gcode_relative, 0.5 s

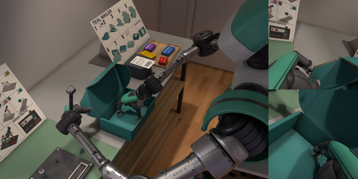R 515 -23 757, 1 0 -100, 100 9 1, 67, tips 13 4 124, 23 87 125, 6 85 125, -10 41 65, -21 39 58. L 622 133 879, -17 -83 -53, -96 2 28, 7, tips 15 -33 124, 24 -54 126, 6 -56 125, -10 -40 66, -22 -39 59. Base. Camera 84 734 1635, 36 -68 -64, -89 -46 -1

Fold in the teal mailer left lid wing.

T1 G91 G1 X0.0 Y0.0 Z0.0 A0.0 B0.0 C0.0 S65.6
T2 G91 G1 X0.0 Y0.0 Z0.0 A0.0 B0.0 C0.0 S0.0
T2 M100 (thumb) 1.1 -12.1 -3.6
T2 M100 (index) -1.5 6.1 -2.2
T2 M100 (middle) 0.1 6.6 -2.6
T2 M100 (ring) 0.0 0.0 -2.1
T2 M100 (little) 1.0 0.2 -2.2
